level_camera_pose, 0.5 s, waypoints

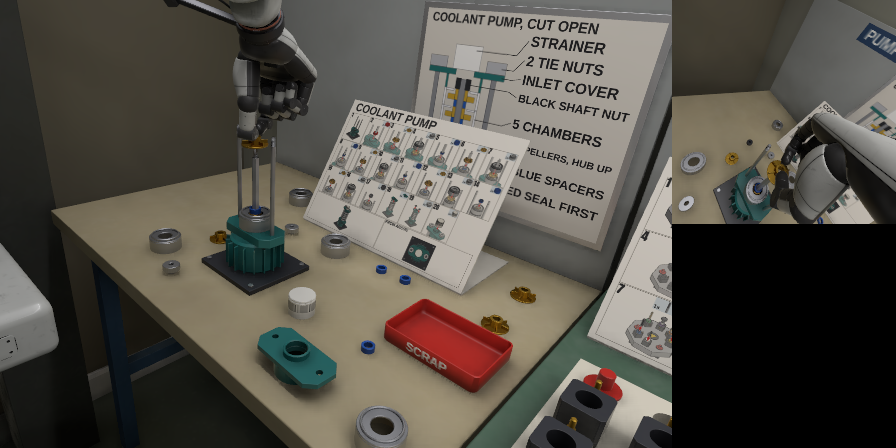R -117 210 785, -9 100 3, 25 -1 97, 4, tips 25 48 155, 26 82 157, 9 64 89, -14 60 79, -31 60 72. Base. Camera 457, 3 41 91, 100 -7 0
R471552446491600503525499597004t500500500i500500500m500500500r500500500l500500500 B500500500

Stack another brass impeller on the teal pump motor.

R471561446488599504529499596000t502514493i501486493l501500500
